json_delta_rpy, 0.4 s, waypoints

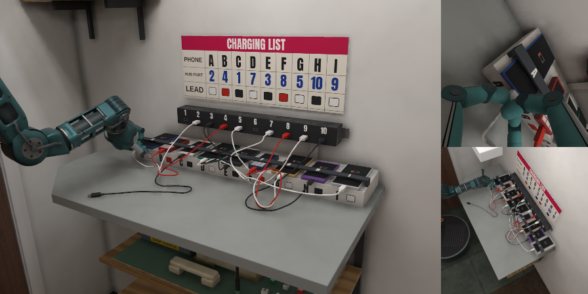R 554 242 55, 69 37 -63, 67 -66 35, 9, tips 0 -15 137, -8 -4 124, -13 7 136. Base. Camera 146 -1018 491, 46 82 -33, 87 -50 -3

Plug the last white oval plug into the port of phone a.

{"arm": {"position": {"x": 1.0, "y": 1.7, "z": 0.0}, "rotation": {"roll": 0.2, "pitch": -0.5, "yaw": 0.0}, "grip": 0.07, "thumb": {"thumb_x": 0.0, "thumb_y": -2.1, "thumb_z": 0.0}, "index": {"index_x": 1.0, "index_y": 1.0, "index_z": 0.0}, "middle": {"middle_x": -1.0, "middle_y": 0.0, "middle_z": 0.0}}}
